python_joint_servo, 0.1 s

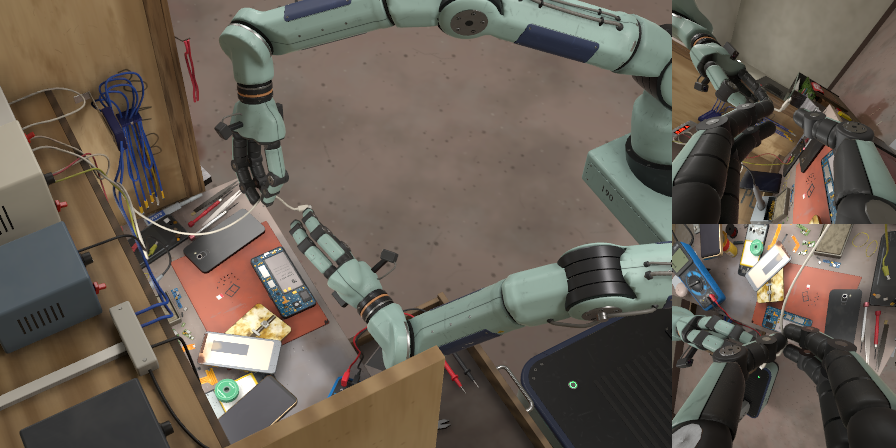R joints 11 53 -30 51 6 88 14, 741 -441 198, 18 38 -91, 25 -91 -33, 0, tips 0 -9 178, 15 9 179, -15 10 179. L joints -23 94 -6 52 88 78 -137, 688 -366 150, 13 -99 11, -53 -16 -84, 24, tips 0 24 177, 15 -22 178, -15 -22 178. Torso joints 532. Camera 1133 664 1650, -26 -54 -80, -88 47 -3
right.servo_j([0.196, 0.919, -0.517, 0.894, 0.104, 1.537, 0.238])
right.gripper.move(0.000)
right.move_thumb(0.000, -0.009, 0.178)
right.move_index(0.015, 0.009, 0.179)
right.move_middle(-0.015, 0.010, 0.179)
left.servo_j([-0.393, 1.635, -0.098, 0.907, 1.540, 1.364, -2.385])
left.gripper.move(0.024)
left.move_thumb(0.000, 0.024, 0.177)
left.move_index(0.015, -0.022, 0.178)
left.move_middle(-0.015, -0.022, 0.178)
torso.move(0.532)

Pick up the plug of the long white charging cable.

right.servo_j([0.195, 0.918, -0.517, 0.896, 0.104, 1.536, 0.238])
right.move_thumb(0.000, 0.000, 0.175)
right.move_index(0.015, 0.004, 0.176)
right.move_middle(-0.015, 0.004, 0.177)
left.servo_j([-0.401, 1.710, -0.097, 0.761, 1.522, 1.366, -2.335])
left.gripper.move(0.019)
left.move_thumb(0.000, 0.022, 0.177)
left.move_index(0.015, -0.021, 0.178)
left.move_middle(-0.015, -0.021, 0.178)
